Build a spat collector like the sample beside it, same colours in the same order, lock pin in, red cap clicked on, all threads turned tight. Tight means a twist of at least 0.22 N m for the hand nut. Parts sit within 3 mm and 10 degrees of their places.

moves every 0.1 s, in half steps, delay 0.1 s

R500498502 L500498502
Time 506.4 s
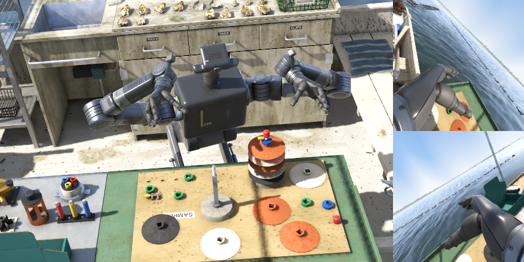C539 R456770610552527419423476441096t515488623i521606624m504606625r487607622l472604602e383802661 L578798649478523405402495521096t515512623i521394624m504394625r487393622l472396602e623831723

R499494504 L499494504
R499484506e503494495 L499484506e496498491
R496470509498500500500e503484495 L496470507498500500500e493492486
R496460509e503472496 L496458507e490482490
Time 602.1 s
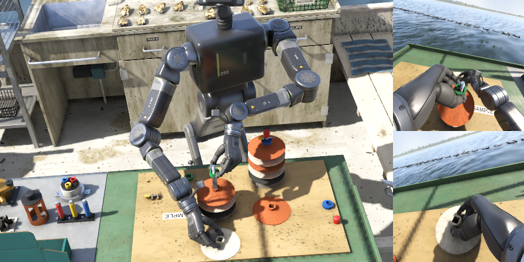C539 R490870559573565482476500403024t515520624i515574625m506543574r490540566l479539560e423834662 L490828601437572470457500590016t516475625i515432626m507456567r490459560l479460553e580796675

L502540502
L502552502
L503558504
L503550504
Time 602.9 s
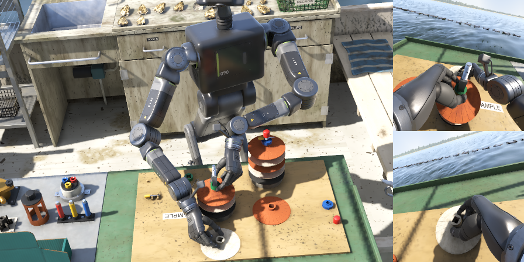C539 R490870560573565482476500403024t515520624i515574625m506543574r490540566l479539560e423834662 L490844601437572470457500590016t517475625i515432626m507456567r490459560l479460553e578805677

Lt500492498i501508498r500499499
L500500502t500491498i501509498m500500499r500499498l500499499
Lt499489498i501510498m500499498
Li501511497m500500497r500499498l500499498
Rt500505500i500495500 Lt500494499i501506499m500500499r500500499l500500499
Lt500501500i501500500m500501502r500500501l500501501
Rt500505500i500495500 Li500499500
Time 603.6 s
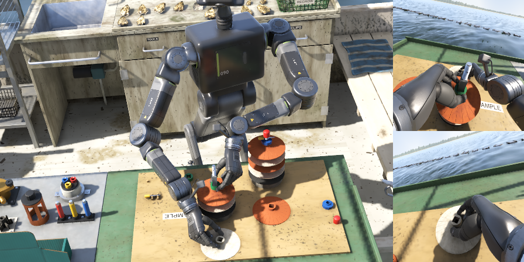C539 R490870560573565482476500403023t515520624i515574625m506543574r490540566l479539560e423834662 L490844601437572470457500590016t517475625i515433625m507456564r490458557l478458552e578805677

Rt500505500i500495500 Lt500502500i500498500
Rt500505500i500495500 Lt500502500i500498500
Ri500495500 Lt500503500i500497500
Rt500501500i500498500 Lt499507500i500492500m500500503r500501503l500500502
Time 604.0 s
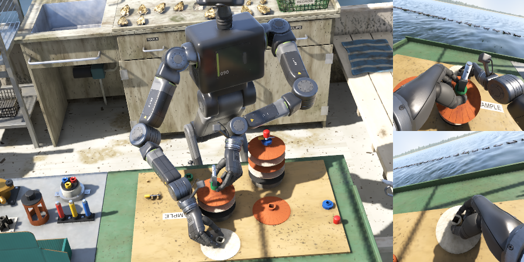C539 R490870559573565482476500403015t515526625i515568626m506543574r490540566l479539560e423834662 L490844600437572470457500590019t517477625i515430626m507456567r490458559l478459553e578805677

Rt500506498i501493498r500500499l500500499 Lm500500505r500502503l501502503
Rt500512497i501488497m500500497r500500497l501500497 Lm499500506r500502504l501502503
Rt501516496i502485496 Lt499502500r500502503l501501503
Rt500513497i501488497m500500497r500500497 Lm500500503r500500502
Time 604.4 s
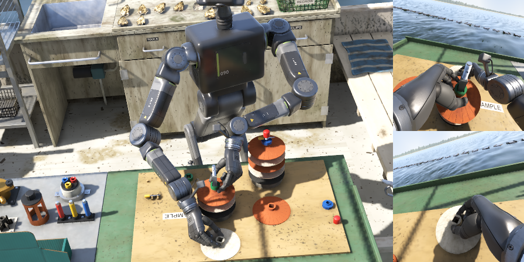C539 R490870559573565482476500403014t515526624i515567625m506543573r490540565l478539559e423834662 L490844601437572470457500590029t516484625i515423626m507457571r490460562l479461556e578805677

Rt501514496i502487496m500500497r500500497l501500497 Lr500500502l500500502
R500492502t500509498i501491498m500500497 L511492506m500500501r500500502l500500502e508490499
R500480502t500511497i501490497m500500497r500500497 L525484514r500500502e525486502
R502454502500498500500t500506499i500494499m500500497r500500497l500500498 L543470514500498500500e542480505
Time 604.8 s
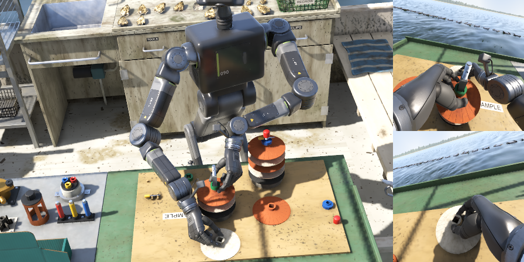C539 R490870560573566482476500403013t515527624i516566625m506543569r490540561l479539555e423834662 L490844601437572470457500590030t516485625i515422626m506457574r490460565l479461558e579805677

R502426502500496498500m500500497l500501498 L557454510498496500500e548476507
R501402506500492498500r500501498 L571442499498490500500e550470509
R499386508500490500500t501508498i501492498m500501498l500501499 L583434487498482502500e549466509
R499378514500488500500t501510497i501491497m500501498l500501499 L597436476498476502500e551468513
